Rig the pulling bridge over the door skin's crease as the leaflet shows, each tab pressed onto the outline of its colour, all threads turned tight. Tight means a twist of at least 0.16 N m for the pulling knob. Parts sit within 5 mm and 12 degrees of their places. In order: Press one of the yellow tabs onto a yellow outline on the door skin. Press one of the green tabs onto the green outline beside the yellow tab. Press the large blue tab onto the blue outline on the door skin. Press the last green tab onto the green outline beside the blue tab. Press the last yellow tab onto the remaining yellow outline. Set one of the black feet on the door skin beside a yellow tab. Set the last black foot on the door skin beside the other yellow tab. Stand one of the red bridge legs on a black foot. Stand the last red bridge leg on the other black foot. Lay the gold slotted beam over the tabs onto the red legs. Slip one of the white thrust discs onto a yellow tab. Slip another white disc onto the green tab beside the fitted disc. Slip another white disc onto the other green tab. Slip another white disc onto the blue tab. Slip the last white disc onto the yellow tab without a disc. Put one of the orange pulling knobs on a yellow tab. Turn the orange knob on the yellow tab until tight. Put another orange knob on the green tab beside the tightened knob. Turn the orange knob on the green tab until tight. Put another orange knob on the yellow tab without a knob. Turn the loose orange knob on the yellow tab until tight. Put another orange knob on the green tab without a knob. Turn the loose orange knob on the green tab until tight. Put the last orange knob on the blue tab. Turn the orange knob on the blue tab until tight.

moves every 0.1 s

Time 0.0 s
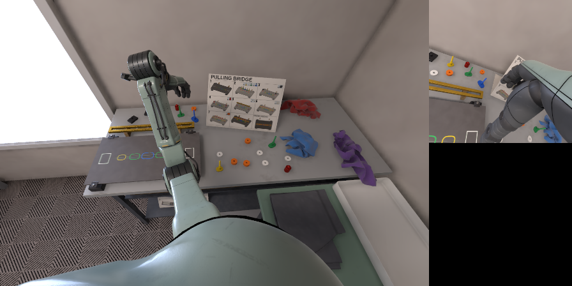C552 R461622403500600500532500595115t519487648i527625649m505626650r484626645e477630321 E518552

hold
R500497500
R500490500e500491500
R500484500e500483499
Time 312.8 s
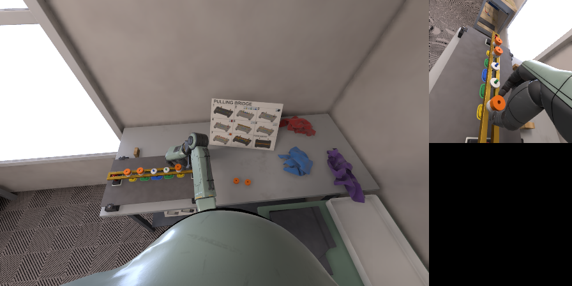C553 R456705371500600501402500518022t519528648i520585650m508552589r486548579e500661284 E510553

R500499500499459500500
R500499501499457500500
R500499501499461500500t500501500i500498500
R500499500499470500500t501503500i501497500
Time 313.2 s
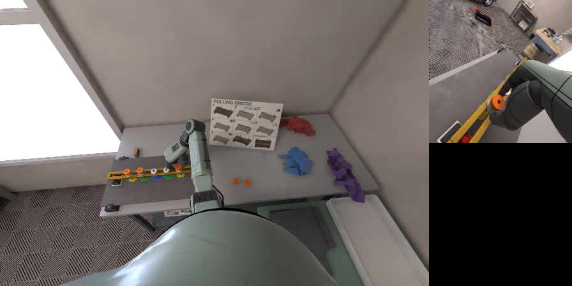C553 R456705371500600501409500459021t519528648i520585650m508552589r486548579e497652302 E510553

R500499499499481499500t500500501i500500501
R500499499499492499500t500503500i500498500
Rt500504500i500496500
Rt500505500i500494500
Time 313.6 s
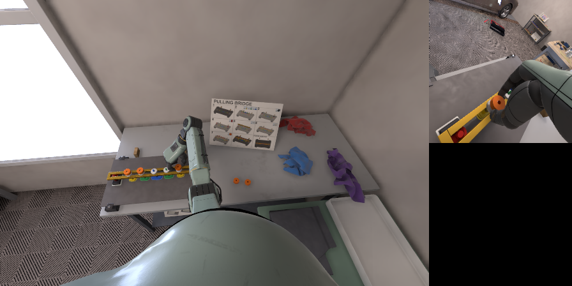C553 R456705371500600500414500448017t519531648i520582650m508552589r486548579e495648307 E510553

Rt500504500i500495500
Rt500501500i500498500
Rt501507498i501492498m500500498r500500499
Rt501514496i502485496m500500496r500500496
R500500500t502518495i503481494
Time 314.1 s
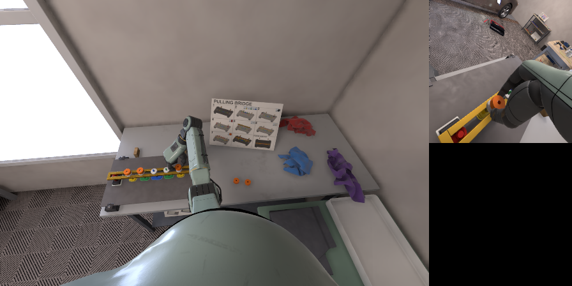C553 R456705371500600500414500449014t520533648i520580650m508552587r486548578e495648307 E510553

Rm500500496r500500496
R500500500500506500500t502518495i503481494m500500496r500500497
R500500500500517500500i503482495m500500496r500500497
R501500500500528500500t502519495m500500496r500501497
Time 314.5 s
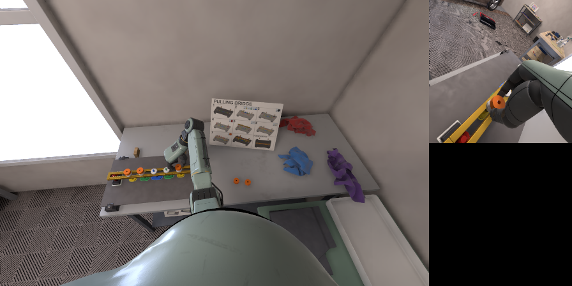C553 R456705371501600500406500465013t520534648i521579650m508553582r487549573e496650304 E510553

R501500500500537500500
R500500500501541500500m500500496r500501497
R500500500501541500500
R500500500501539500500m500501497r500501497
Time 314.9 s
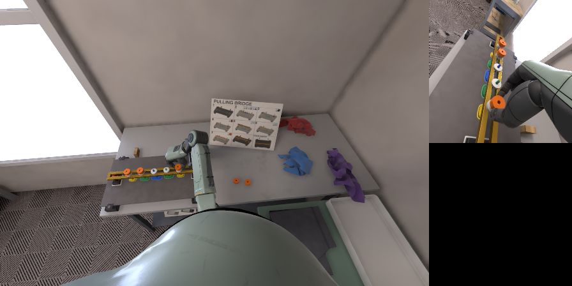C553 R456705372501600499403501526013t519534648i521579650m508553577r486550570e500660287 E510553

R500500500501538500500
R500500500501536500500
R500500500501533500500m500501499r500501499
R500500500501531500500
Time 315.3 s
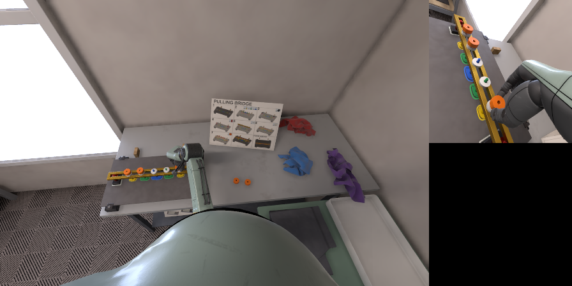C553 R456705372500600499431500572014t519534648i521579650m508554576r486551568e500664273 E510553

R500500500501531500500
R500500500500531500500
R500500500500530500500
R500500500500530499500
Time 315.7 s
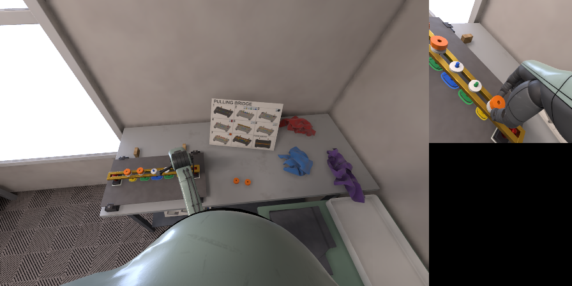C553 R456705371500600499471501596014t519534648i521579650m508554576r486551567e499666266 E510553

R500500500500530499500
R500500500501530500500
R500500500501530500500
R500500500500530499500
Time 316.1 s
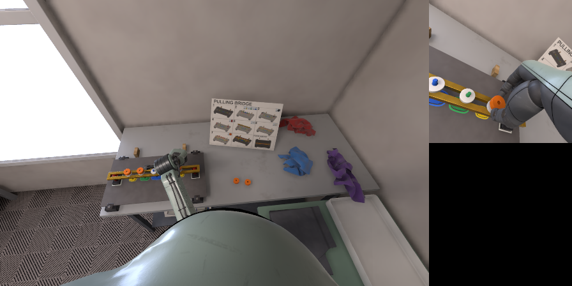C553 R456705371500600500518500598014t519534648i521579650m508554576r486551567e496666266 E510553

R500500500499532499500
R500500500499535499500
R500500500500536499500
R500500500500538500500
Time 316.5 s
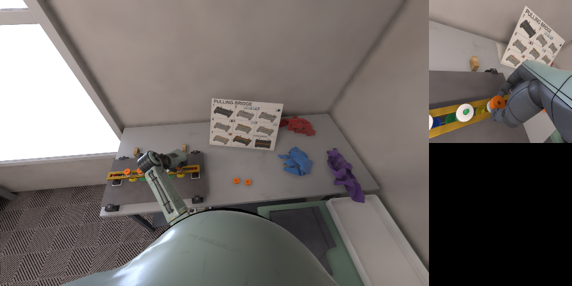C553 R456705371500600501566500575014t519534648i521579650m508554576r486551567e489663273 E510553

R500500500499541500500
R499500500499538499500t502512497i501489497
R499500500499530499500t500502500i500498500
R500500500499521500500t500499500i500501500
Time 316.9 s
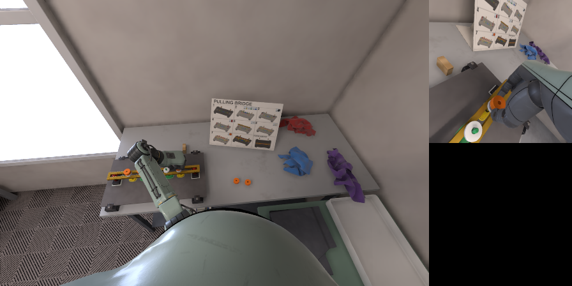C553 R456705371500600501593499536015t518533648i521580650m508554576r486551567e479657285 E510553

R501500499498510500500
R501500499498503500500t501499500
Rt501499500i500501500
Rt501496500i500504500
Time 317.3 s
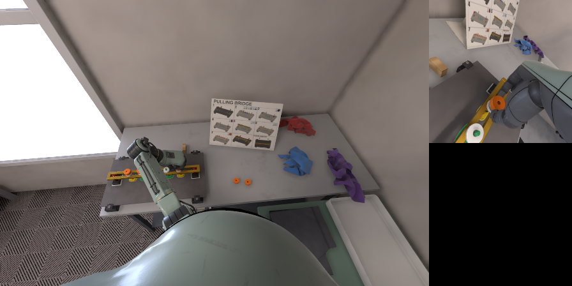C553 R456705371500600500596500527018t518531649i521582650m508554576r486551567e477655288 E510553

Rt501496500i499505500
Ri500503500m500499502r500499502
R500500500500498500500i499501500m500499506r500498506
R500500500500489500500m500500507r500499506
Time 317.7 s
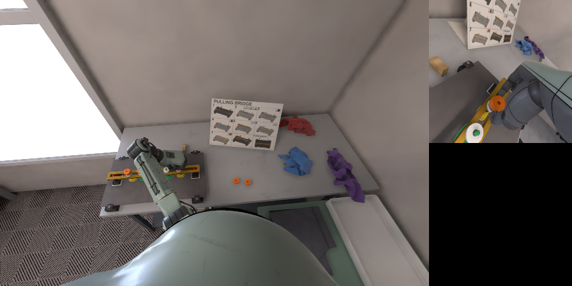C553 R456705371500600500595500531023t519527649i520585650m508553579r486550571e477655288 E510553

R500500500500477500500m500500507r500499507
R501500500500467501500r500499506
R501500500500461501500m500500503r500499505
R501500500501460500500m500500503
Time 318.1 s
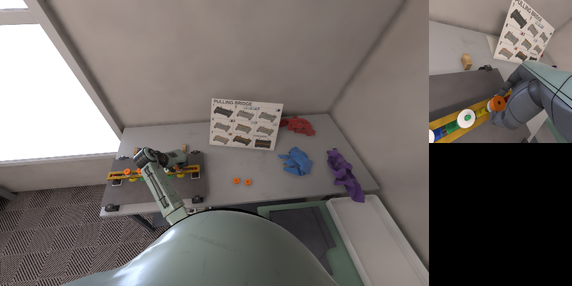C553 R456705371500600499567501574023t519527649i520586650m508553585r487549578e485661278 E510553

R501500500501462500500r500500502
R500500500501464501500m500500503
R500500500501466501500
R500500500500468501500m500500502
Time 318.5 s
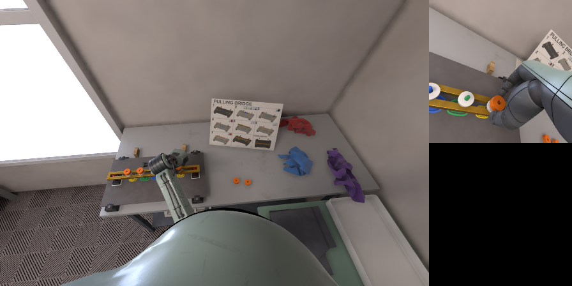C553 R456705371501600499519500598023t519527649i520586650m508553588r487549580e494665268 E510553

R500500500500469501500m500499502
R500500500501470501500
R501500501500470501500
R501500501500470501500
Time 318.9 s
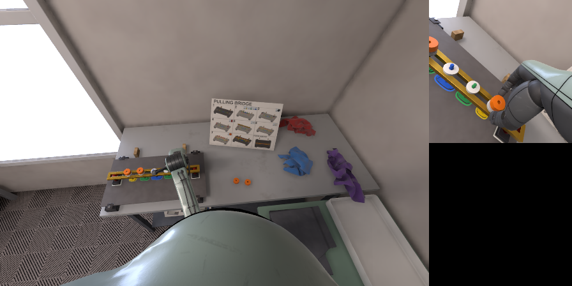C553 R457705371501600500472501596023t519527649i520586650m508552590r487549580e499666265 E510553

R500499501500471501500
R500500500500471501500
R500500500500469501500
R500500501499468501500
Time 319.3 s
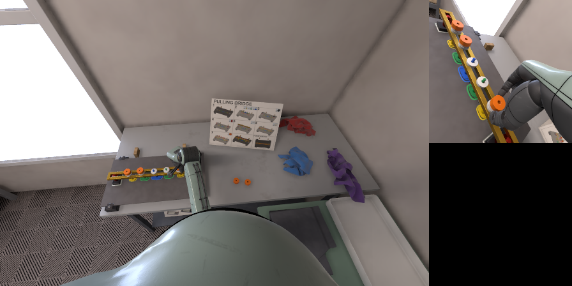C553 R456705371501600500436500577023t519527649i520586650m508552590r487549580e500665269 E510553

R500500501499468500500
R500500501499467500500
R500500500499465501500
R500499500499463501500
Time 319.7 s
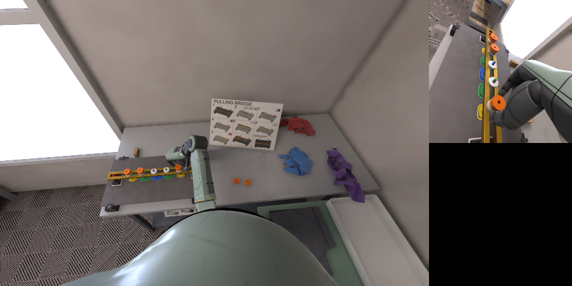C553 R456705371500600501404500528023t519527649i520586650m508552590r487549580e500662282 E510553

R500499500499460500500
R500500501499458500500
R500500501499460500500t500502500i500498500
R500499500499468500500t500504499i500496499m500500499r500500499
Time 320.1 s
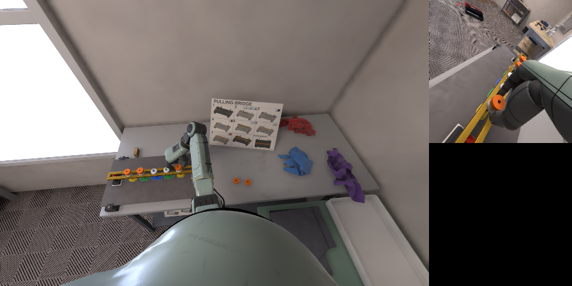C553 R456705371500600501405500468021t519528649i520585650m508552590r487549580e498653299 E510553

R499498499499478499500t501500500i500499500m499500500r500499500
R499499499499489499500t500502500i500497500
R500499500t500503501i500497501
Ri500495500
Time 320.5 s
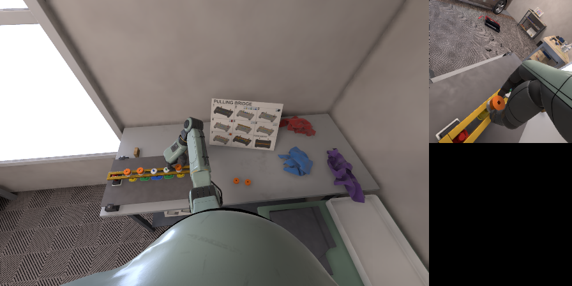C553 R456705372500600500411500454017t519531649i520582650m507552589r487548580e496649306 E510553

Rt500504500i501494500r500501500
Rt500502499i500497499
Rt501509498i502490498m501500498r500501498
Rt501516496i502483495m501500496r500500496
R500500500500503500500t502520495i503480494
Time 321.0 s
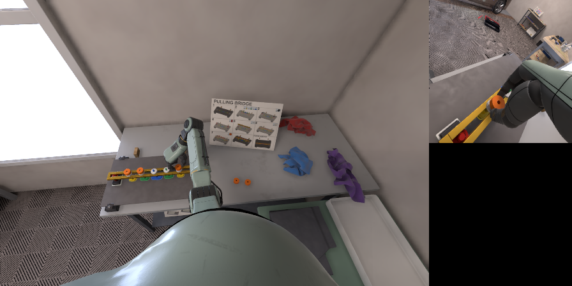C553 R456705372500600500411500454014t520533649i521579650m508552588r486549578e496649306 E510553

R501500500500513500500m500500496r500500496
R501500500500525500500m500500496r500500497
R501500500500535500500m500500496r500500497
R501500500501541500500m500500496r500501497
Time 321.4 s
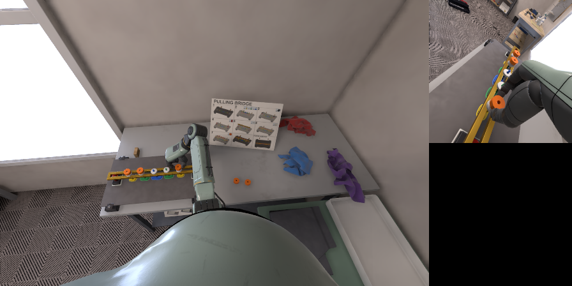C553 R456705372501600499400501496013t519533649i521579650m508552582r487549573e498655296 E510553

R501500499501541500500
R500500499501539500500m500500496r500501497
R500500500501538500500
R500500500501536500500m500501497r500501497
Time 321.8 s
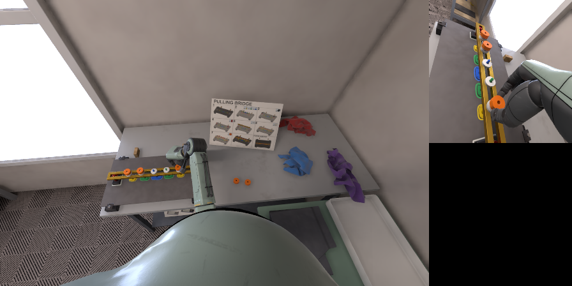C553 R456705371500600499416501554013t518533649i521579650m508552578r486550570e500663279 E510553

R500500499501533500500
R500500499501531500500
R500500500501530500500t504519494m500501499r500501499
R500500500500530499500
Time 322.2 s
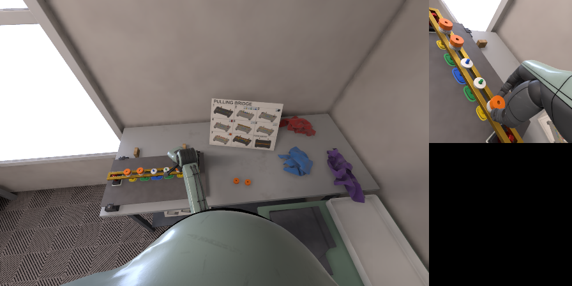C553 R456705371500600499451500587014t519533648i521579650m508554576r486551568e500665268 E510553

R500500500500530499500
R500500500501529499500
R500500499501529499500
R500500499500530500500
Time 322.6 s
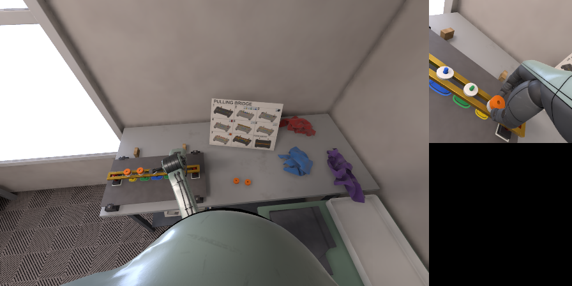C553 R457705371500600500495500600014t519533648i521579650m508554576r486552568e498666265 E510553

R500500500500530500500
R499500500500531499500
R499500500500533499500
R499500500499535500500
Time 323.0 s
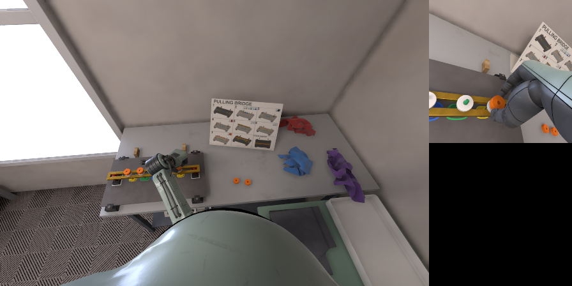C553 R456705371500600501537500593014t519533648i521579650m508554576r486552568e493665269 E510553

R499500500499536500500
R499500500499539499500
R499500500499541499500
R499500500499538499500t502511498i501489498
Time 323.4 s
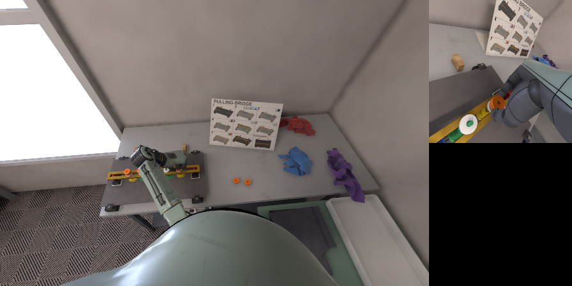C553 R456705371500600501583500556014t519533648i521579650m508554576r486552568e483660280 E510553

R500500500499530500500t500501500i500499500
R500500500499520500500t500499500i500501500
hold
R500500500498502500500t501499500i500501500
